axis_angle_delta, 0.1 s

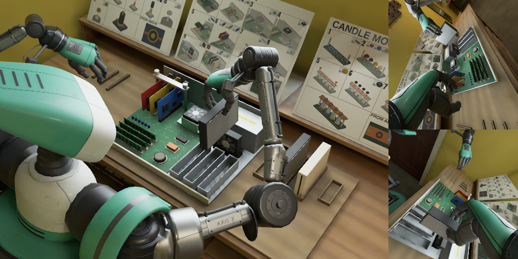R 504 -99 237, 4 -1 -100, 1 100 -1, 20, tips 15 30 123, 23 65 125, 6 65 125, -10 42 56, -22 42 51. L 428 308 204, 36 9 -93, -36 93 -5, 30, tips 14 -24 124, 24 -69 125, 7 -70 125, -10 -40 66, -21 -39 60. Base. Camera -281 -623 1026, 58 45 -68, 61 -79 0

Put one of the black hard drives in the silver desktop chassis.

right position: -3.4 3.9 -1.7; rotation: 0.54 -0.72 0.43 0.5; gripper: 0.6; thumb: 0.3 2.6 -1.0; index: -0.2 -1.3 -0.4; middle: 0.0 -1.1 -0.5; ring: 0.0 0.0 0.0; little: 0.1 0.0 0.0
left position: 0.0 0.0 0.0; rotation: 0.10 -0.99 0.07 0.1; gripper: 3.0; thumb: 0.0 0.0 0.0; index: 0.0 0.0 0.0; ring: 0.0 0.0 0.0; little: 0.0 0.0 0.0
base: 0.0 0.0 0.0
